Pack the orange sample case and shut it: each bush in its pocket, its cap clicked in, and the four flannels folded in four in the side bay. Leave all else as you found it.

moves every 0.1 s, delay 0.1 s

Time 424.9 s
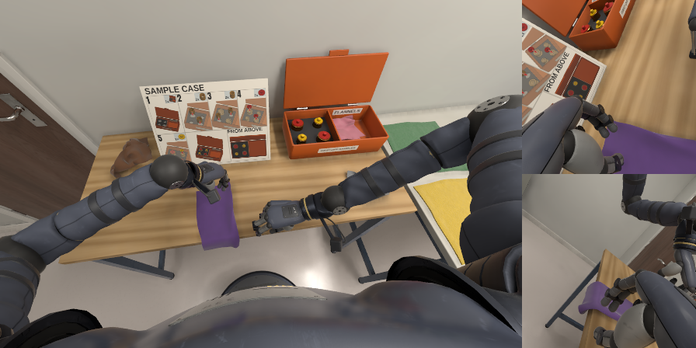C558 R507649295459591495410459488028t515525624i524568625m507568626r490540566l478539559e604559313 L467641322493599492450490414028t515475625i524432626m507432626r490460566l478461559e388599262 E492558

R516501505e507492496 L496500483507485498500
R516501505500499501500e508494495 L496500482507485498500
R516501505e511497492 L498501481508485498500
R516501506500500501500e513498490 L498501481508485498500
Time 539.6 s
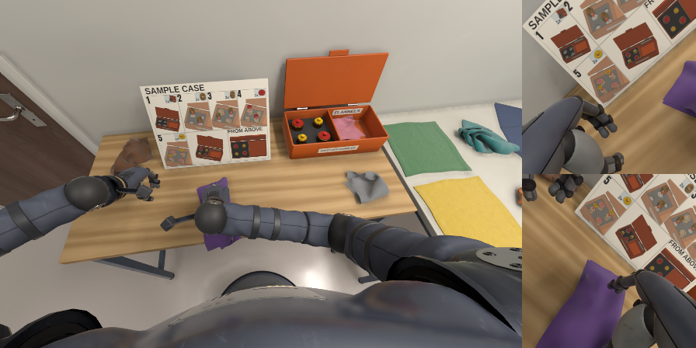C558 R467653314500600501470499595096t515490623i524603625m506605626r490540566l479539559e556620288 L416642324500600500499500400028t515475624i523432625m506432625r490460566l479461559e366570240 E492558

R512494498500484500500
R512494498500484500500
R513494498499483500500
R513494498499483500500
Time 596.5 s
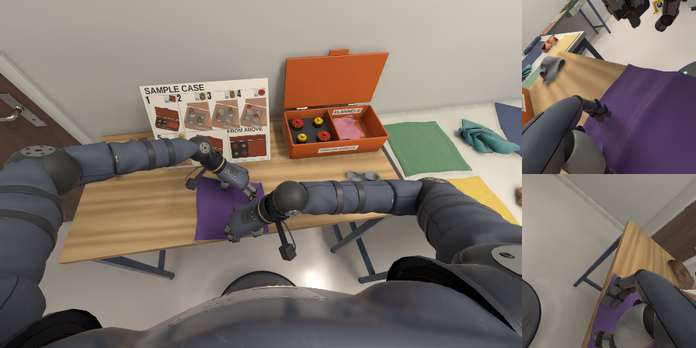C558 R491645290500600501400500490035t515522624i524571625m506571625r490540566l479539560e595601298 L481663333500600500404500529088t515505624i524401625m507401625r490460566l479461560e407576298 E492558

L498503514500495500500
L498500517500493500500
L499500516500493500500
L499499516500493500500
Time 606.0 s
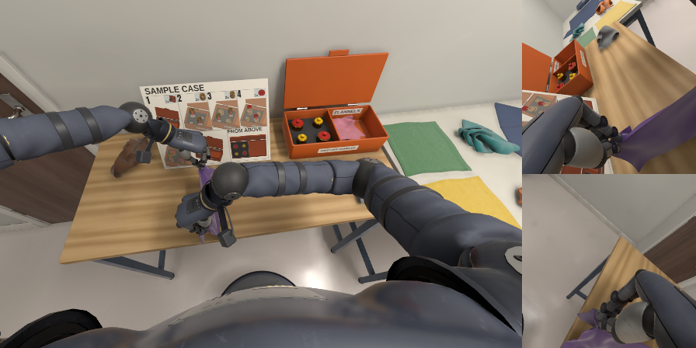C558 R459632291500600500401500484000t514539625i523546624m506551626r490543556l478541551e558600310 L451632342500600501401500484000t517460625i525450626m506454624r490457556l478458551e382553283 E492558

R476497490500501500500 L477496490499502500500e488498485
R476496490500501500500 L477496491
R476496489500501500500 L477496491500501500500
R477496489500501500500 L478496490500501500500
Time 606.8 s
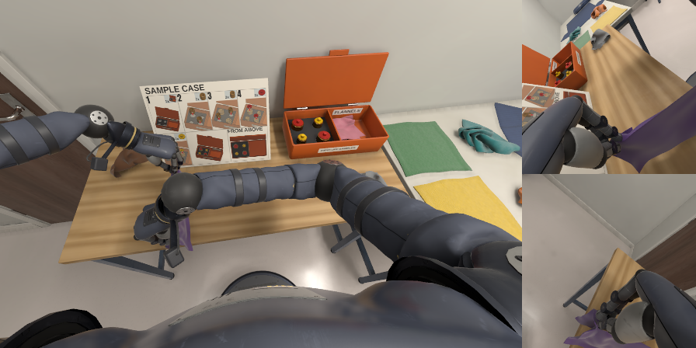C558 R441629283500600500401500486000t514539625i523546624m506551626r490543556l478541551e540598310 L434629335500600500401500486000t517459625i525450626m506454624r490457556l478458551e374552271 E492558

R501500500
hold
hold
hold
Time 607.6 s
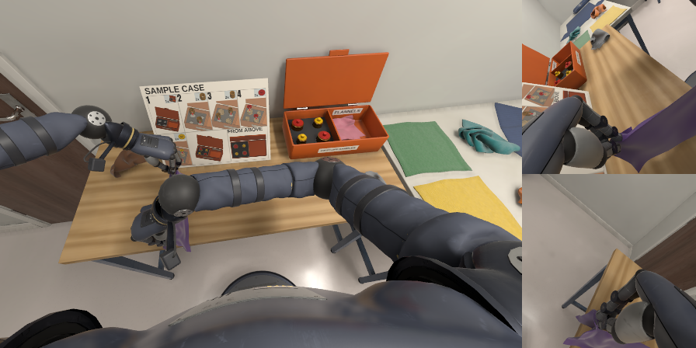C558 R441629283500600500401500487000t514539625i523546624m506551626r490543556l478541551e540598310 L434629335500600500401500486000t517459625i525450626m506454624r490457556l478458551e374552271 E492558

R506512501 L505512501
R508516501 L508516501
R510516501 L510517502
R513515501500500502500 L513515502500501502500e508503512
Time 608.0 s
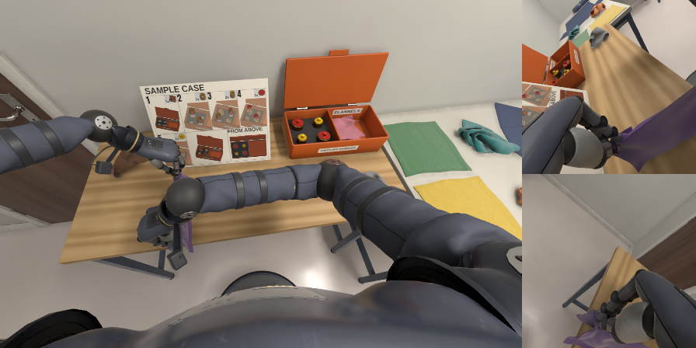C558 R444634284500600500401500487000t514539625i523546624m506551626r490543556l478541551e544601308 L437634335500600500401500486000t517459625i525450626m506454624r490457556l478458551e376555274 E492558

R516513502500500503500 L515513502500500503500e510500515
R518511502499500504500 L518510502500500504500e510497515
R519509502499500505500 L519509502500500505500
R519509503499500505500 L519508503499500505500
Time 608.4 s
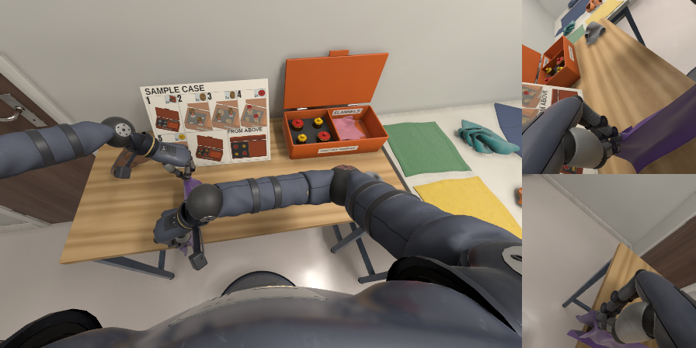C558 R450640284495600499401495487000t514539625i523546624m506551626r490543556l478541551e555604307 L443640336495600500401495487000t517459625i525450626m506454624r490457556l478458551e380555281 E492558

R519509503499500505500 L519508503499500505500
R518511502499500505500 L518511502500500505500
R517512502500500505500 L517512502500500505500
R517514501500500505500 L517513502499500505500
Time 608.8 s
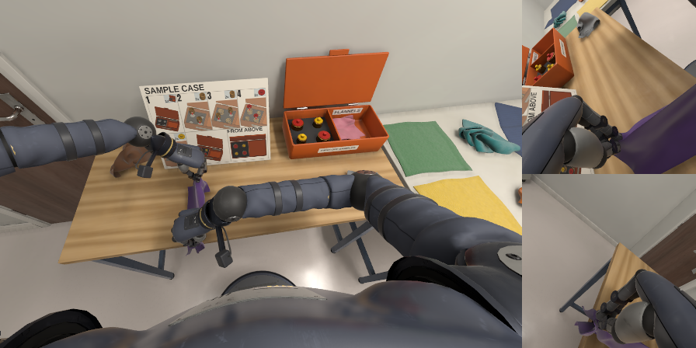C558 R457644285487599498402487487000t514539625i523546624m506551626r490543556l478541551e567606304 L450644337488599499402487487000t517459625i525450626m506454624r490457556l478458551e386554288 E492558

R516514502499500505500 L516513502499500505500e519499518
R516514502499500504500 L516514502500500505500e519498517
R516514502499500504500 L515513503500500505500
R516514501499500505500 L515513502500500505500
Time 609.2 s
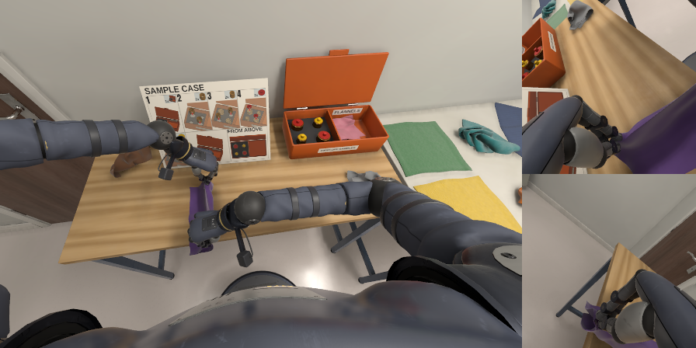C558 R464649286481598498403481487000t514539625i523546624m506551626r490543556l478541551e577607301 L457649338480598497403480487000t517459624i525450626m506454624r490457556l478458551e395554295 E492558

R516514502499500505500 L516513502499500505500
R516514502499500505500 L516514502499500505500
R516514502499500506500 L516514502500500505500
R516514502499500506500 L516513502500500506500
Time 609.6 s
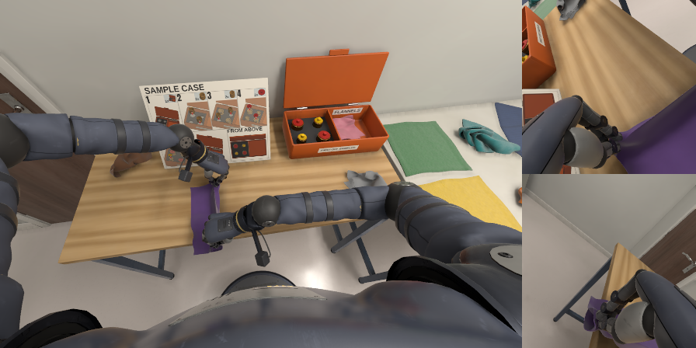C558 R470655287473596496405473487000t514539625i523546624m506551626r490543556l478541551e586606298 L463655339473596496405473487000t517459624i525450626m506454624r490457556l478458551e404556301 E492558

R516514502499500506500 L516513502499500507500
R515513502499500506500 L515512502499500506500e520511508
R513511502500500505500 L513510502500500505500
R507506501500500503500 L507506501500500503500
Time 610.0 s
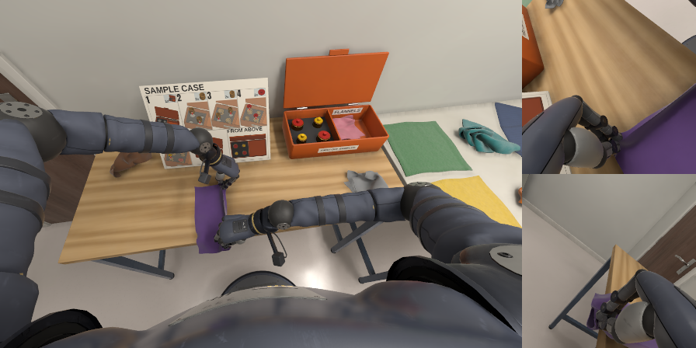C558 R476661288465593495407464487000t514539625i523546624m506551626r490543556l478541551e592603297 L469661340465593495408464487000t517458624i526449626m506454624r490457556l478458551e413560305 E492558

hold
L500501500m498516489
hold
R500500500
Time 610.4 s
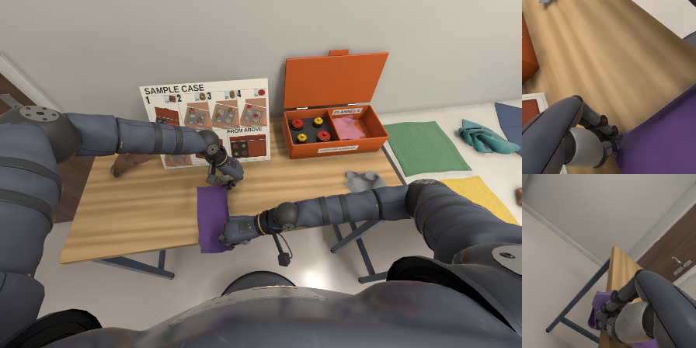C558 R478662288463593495408463487000t514539625i523546624m506551626r490543556l478541551e593602298 L471662340463593495408462487000t517457624i526448626m506456623r490457556l478458551e414561306 E492558

hold
hold
hold
hold
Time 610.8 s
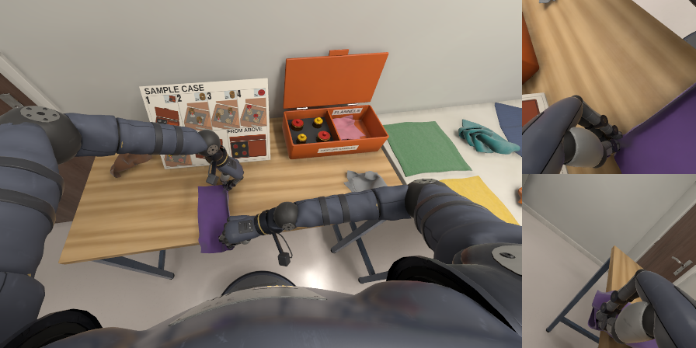C558 R478662288463593495408463487000t514539625i523546624m506551626r490543556l478541551e593602298 L471662340463593495408462487000t517457624i526448626m506456623r490457556l478458551e414561306 E492558

hold
hold
hold
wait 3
R503500500500500501500 L502500500
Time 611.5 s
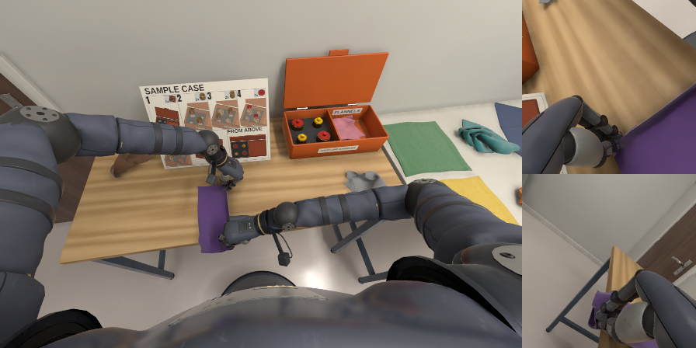C558 R478662288463593495408463487000t514539625i523546624m506551626r490543556l478541551e593602298 L471662340463593495408462487000t517457624i526448626m506456623r490457556l478458551e414561306 E492558

R506500500 L505500501500500501500
R507501500499500502500 L507500501500500502500
R507501500 L507500501
R507501501500500501500 L506500501500500502500
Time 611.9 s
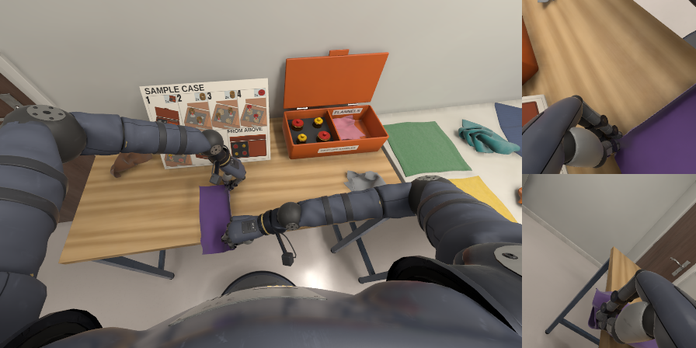C558 R480662289461592495409460487000t514539625i523546624m506551626r490543556l478541551e595599299 L473662340461592495409461487000t517457624i526448626m506456623r490457556l478458551e417561307 E492558

R506500501500500501500 L506501501
hold
hold
R500500499
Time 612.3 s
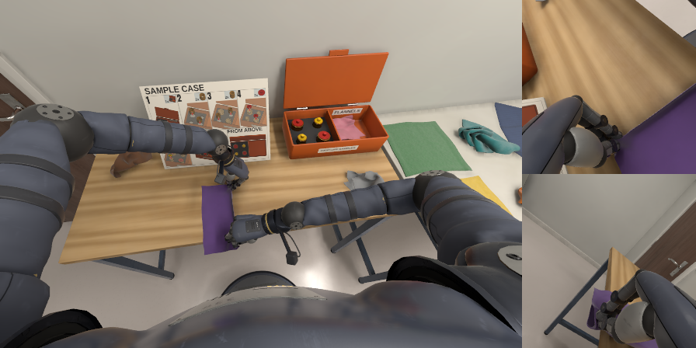C558 R482662289460591495409460487000t514539625i523546624m506551626r490543556l478541551e596597300 L475662340460591495409459487000t517457624i526448626m506456623r490457556l478458551e419561308 E492558

hold
hold
R501501500t507541477i494484492m497479487 L501500500t503463478i491522489m498513491
R502501500t504523489i498497497m499492493r500500503l501499503 L502500501t501481490i496507497m500500497r500502502l500500502
R502500500t501497498i502516502m500510498r500498507l501498507 L503500501t498506499i498492499m501483501r500502507l501503505
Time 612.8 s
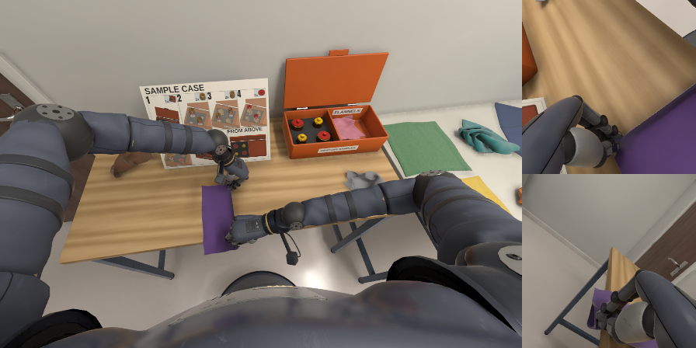C558 R482662289460591495409460487000t514539625i523546624m507551626r490543556l478541551e596597300 L475662341460591495409460487000t517457624i526447626m506455623r490458556l478458551e419561308 E492558

R503500499t501486500i501522502m500517499r500498506l500498505 Lt498518501i499485500m500478502r500501506l501503507
R503501500t502483500i501521500m500518500l500499503 L502501500t496521501i499486498m500476503r500501504l501502506
Rt500486501i499512499m500511501r500500502l500500502 L503501500t497517501i499489499r500500502
R502500501t500495500i499503499m500503500r500500502 L503501500t499506500i499496499m500496500r500500502l500500502
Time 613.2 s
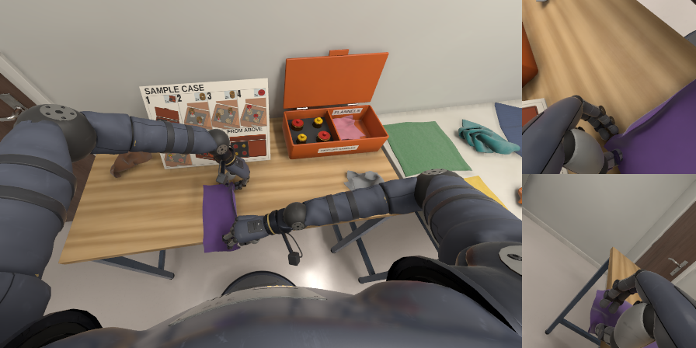C558 R483663289460592495409460487029t515525624i524569625m506569625r490541563l478539557e596596301 L476663341460591495409460487029t515475624i525432625m506430625r490460563l479461558e420561308 E492558

Rr500500502 L502500500t500500501i499500500m500501500r500500502
R501500500t500501500m500499500r500500502l500500502 Lt500498500r500500502e500504500
Lr500500502
Rr500499501 Lm500501500
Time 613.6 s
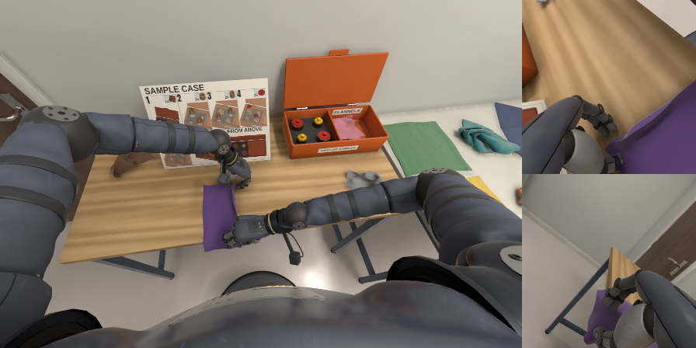C558 R484662289460592495409460487029t515525624i523568625m506569625r490541565l478539559e597596301 L477662341460591495409460487028t515475624i524432625m506431625r490460565l479461559e420562308 E492558

R500500500r500499501 L500500500
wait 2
R502493500500500499500 L501493500500500499500
R504485500500500498500 L502485500500499497500
R506477501501500496500 L502477500501497494500
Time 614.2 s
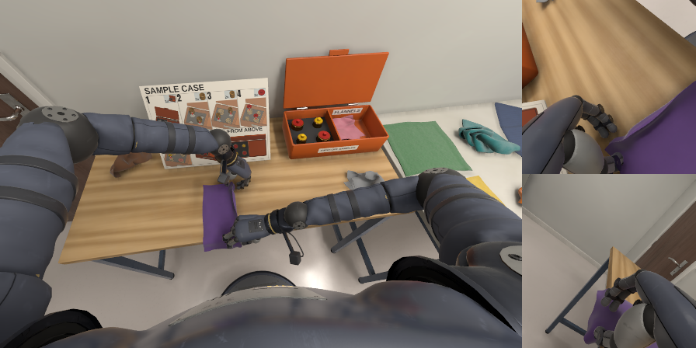C558 R484661289461592495409460487028t515525624i523568625m506569625r490540566l478539560e599596299 L477661341461592495409461487028t515475624i524432625m506432625r490460566l479461559e418561307 E492558

R509473502501500495500 L501473498502496492500
R516476505500501495500 L498475496502492492500
R522482509500502495500 L495482494503488492500
R525488511500502496500 L493488492503485493500e478486490
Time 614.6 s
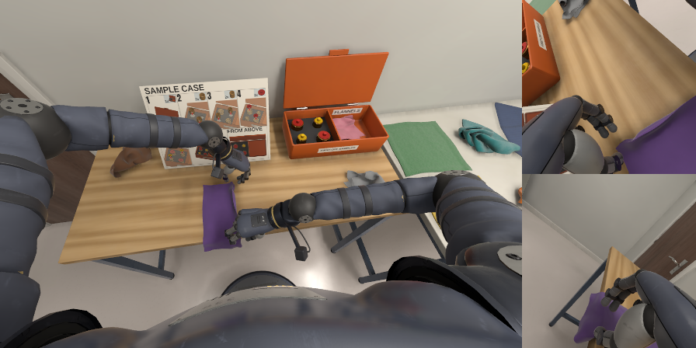C558 R490651291467594496406467488028t515525624i523568625m506569625r490540566l478539560e606591298 L477651340472596494407471478028t515475624i524432625m506432625r490460566l479461559e409555304 E492558

R526492512500502496500 L492490491503484493500e480486490
R527493512501502496500 L491491490503484493500e480489489
R527493511501502496500 L491492489503484493500e477494486
R525493511500501496500 L492492489503484494500
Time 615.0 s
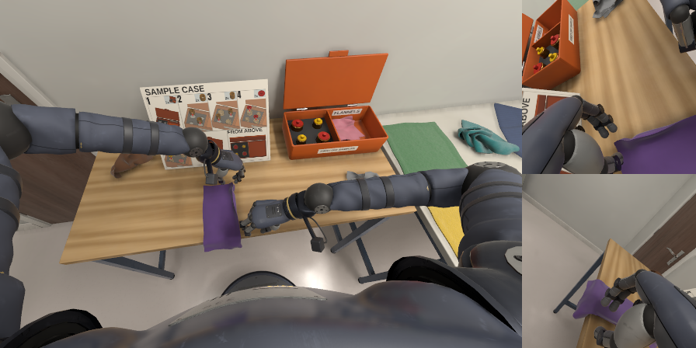C558 R501648296473596498404473491028t515525624i523568625m506569625r490540566l478539560e613582296 L474647336483598494412482455028t515475624i524432625m506432625r490460566l479461559e400551299 E492558

R523493512500502496500 L493493489503484494500
R521494512500502497500 L493494488503484494500
R519495512500502497500 L493494487503484495500
R516496512500502497500 L494495486504484496500
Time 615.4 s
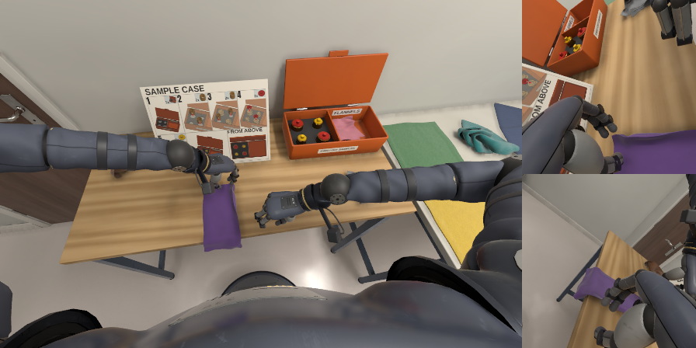C558 R511645301477597499403477493028t515525624i523568625m506569625r490540566l478539560e619574294 L471644331493600496424492435028t515475624i524432625m506432625r490460566l479461559e389557290 E492558

R514497512500502497500 L496497486504483496500
R511498512500502498500 L497498485504483497500
R508498512500502498500 L497498484505483498500e490520484
R506499512500502498500 L497499483505483498500
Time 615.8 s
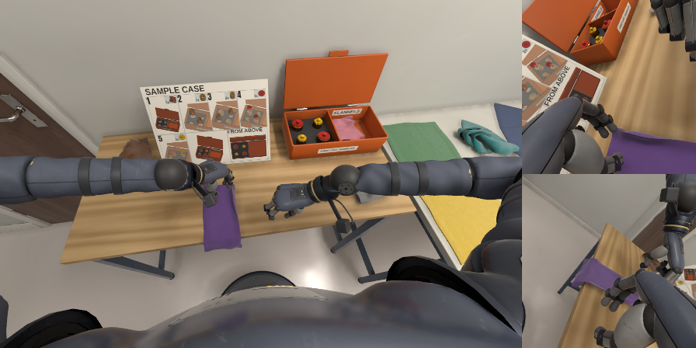C558 R517644306481598499402481496028t515525624i523568625m506569625r490540566l478539560e621571293 L470643325498600501442500419028t515475624i524432625m506432625r490460566l479461559e384567282 E492558

R506499512500502499500 L497499483504484498500
R506499512500502499500 L498500483504484498500
R506499511500502498500 L498500483505483498500
R505499511500502498500 L498500482505483498500
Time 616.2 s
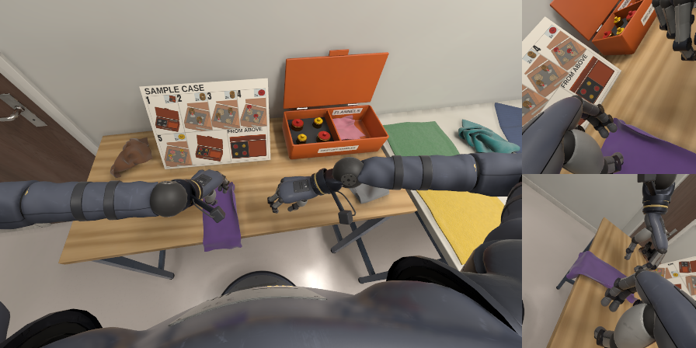C558 R519643311483598500402483499028t515525624i523568625m506569625r490540566l478539560e622570293 L469642318501600508464507407028t515475624i524432625m506432625r490460566l479461559e382575277 E492558

R505499511500502499500 L498499482504483499500
R505499511500502499500 L498499483504484499500e507518498
R506499511500502498500 L498500485504485498500
R505499509 L499500487503487499500
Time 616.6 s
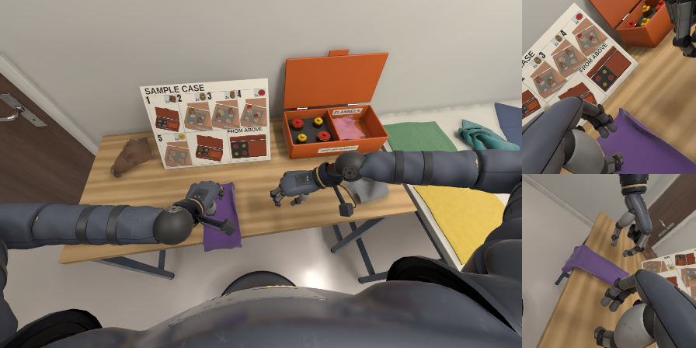C558 R522643316485599500401485502028t515525624i523568625m506569625r490540566l478539560e622569293 L468641311501599515488515402028t515475624i524432625m506432625r490460566l479461559e385583275 E492558

R503499507501502499500 L499500490502490499500
L500500494
R500500501500500500500 L500500498
hold
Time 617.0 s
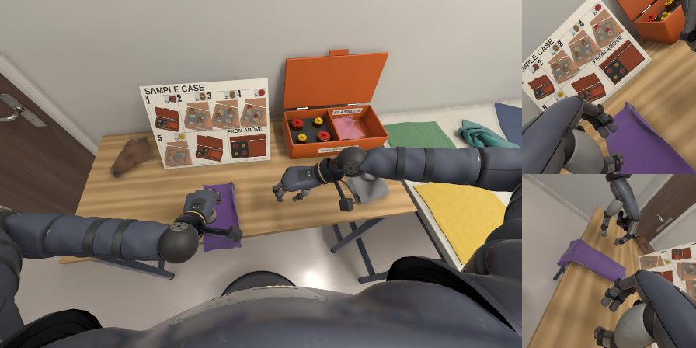C558 R523642318486599501401486504028t515525624i523568625m506569625r490540566l478539560e622568293 L467641308501598517500517402028t515475624i524432625m506432625r490460566l479461559e386587274 E492558

hold
L501504496504499501500t500505500i500495500m500495500
L502509491509498501500t500513500i500487500m500487500
L503512487511498501500t500521500i500479500m500479500
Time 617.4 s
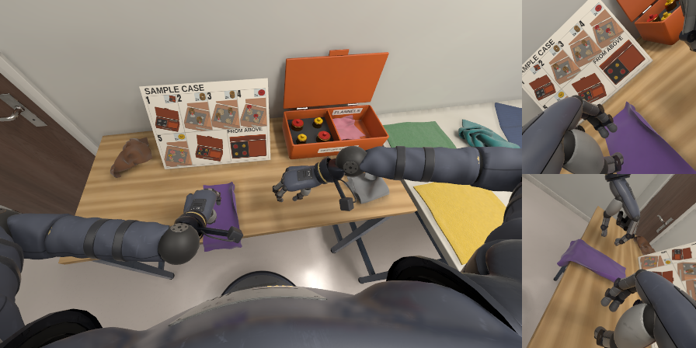C558 R523642318486599501401486504028t515525624i523568625m506569625r490540566l478539560e622568293 L468642307500598521500521402032t515477624i524429625m506429625r490460566l479461559e388590272 E492558

L503512486512498501500t500526500i500476500m500475500e509519493
L503512486512498501500t500523500i500480501m500478500e510519493
L503512487512498501500e511519492
L504513487512498500500i500494499
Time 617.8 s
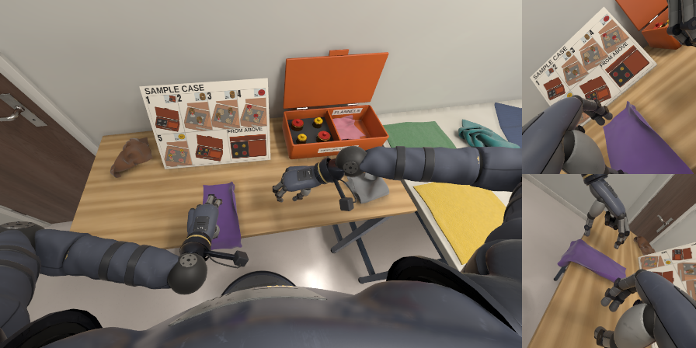C558 R523642318486599501401486504028t515525624i523568625m506569625r490540566l478539560e622568293 L469647302497593538503538407090t514506625i524401626m506401626r490460566l479461559e392598269 E492558

L504513487512498500500e511521484
L503513487512498501500e510523478
L503513486512498501500e509523475
L503512487513498501500e510521474
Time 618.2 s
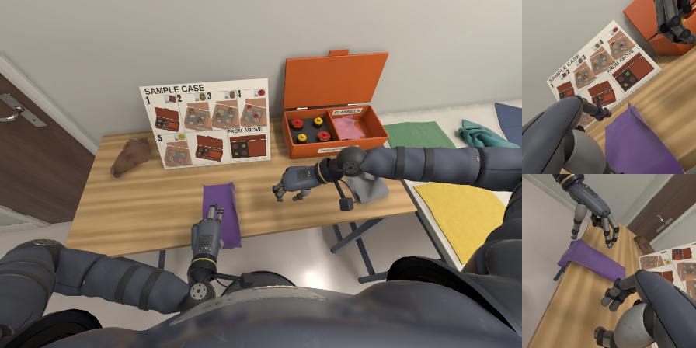C558 R523642318486599501401486504028t515525624i523568625m506569625r490540566l478539560e622568293 L470652297495584553505554416094t515508624i523402627m506398625r490460566l479461559e396608261 E492558

L503512487513498501500e510519473
L503513487512498501500e511518474
L503513487512498501500e511517474
L503513487512498501500e512516474
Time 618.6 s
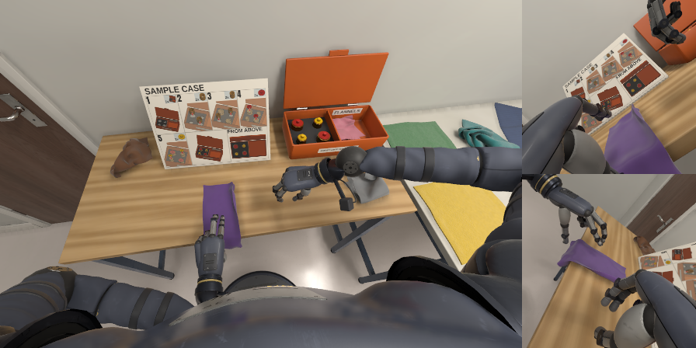C558 R523642318486599501401486504028t515525624i523568625m506569625r490540566l478539560e622568293 L471657292492573568506568427094t515508624i523402627m506398625r490460566l479461559e401615250 E492558

L503514488512498500500e514514475
L503515491511498500500e515513477
L502516495510499501500e514511480
L500516504506499501500e510508486
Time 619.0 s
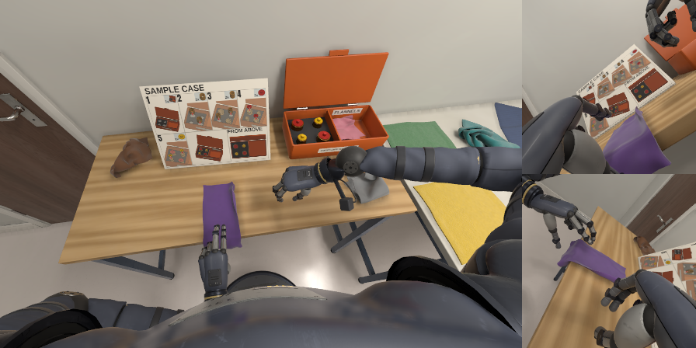C558 R523642318486599501401486504028t515525624i523568625m506569625r490540566l478539560e622568293 L472663288490561579508580440094t515508624i523402627m506398625r490460566l479461559e407621240 E492558

L498515512e507504495
L498513515
R500500500 L499510512
L499506507500500500500
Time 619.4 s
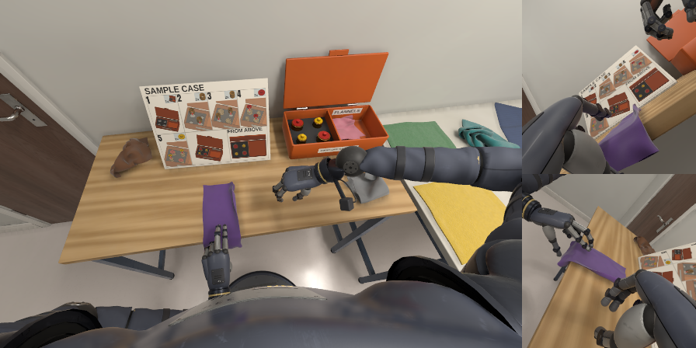C558 R523642318486599501401486504028t515525624i523568625m506569625r490540566l478539560e622568293 L472668293489557581507582443094t515508624i523402627m506398625r490460566l479461559e409622239 E492558

hold
hold
hold
L499500504
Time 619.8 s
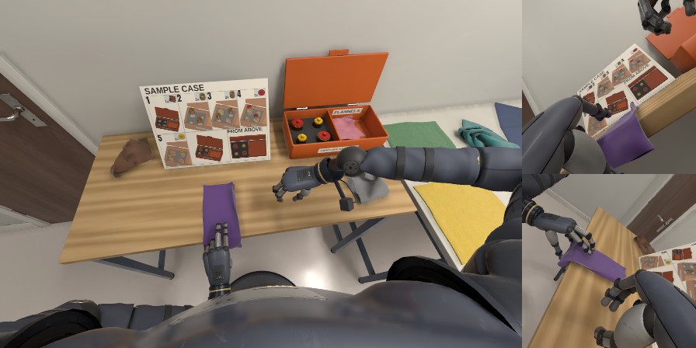C558 R523642318486599501401486504028t515525624i523568625m506569625r490540566l478539560e622568293 L472669294489557581507582443094t515508624i523402627m506398625r490460566l479461559e409622240 E492558

L499500509
L498500512
L498500513
L498500512
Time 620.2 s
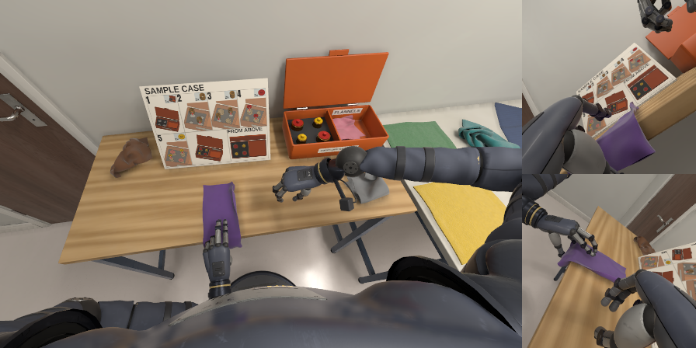C558 R523642318486599501401486504028t515525624i523568625m506569625r490540566l478539560e622568293 L471669298489557581507582443094t515508624i523402627m506398625r490460566l479461559e409622241 E492558

L499500510
L499500506
hold
hold
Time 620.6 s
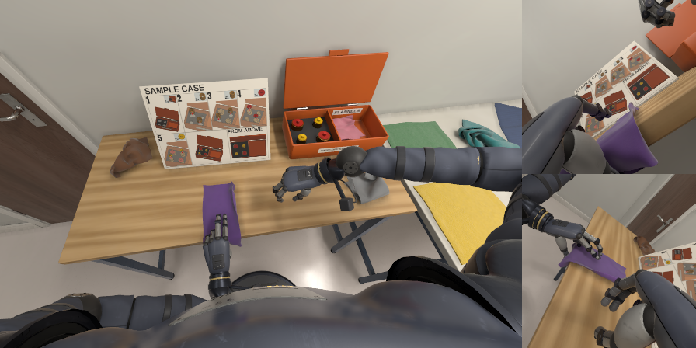C558 R523642318486599501401486504028t515525624i523568625m506569625r490540566l478539560e622568293 L471670301489557581507582443094t515508624i523402627m506398625r490460566l479461559e409622242 E492558

hold
L501500495t500495500i500499499m500505500
L501499490i500499499
L502499488t500495500i500498499m500505500
L501498488t500495500m500505500
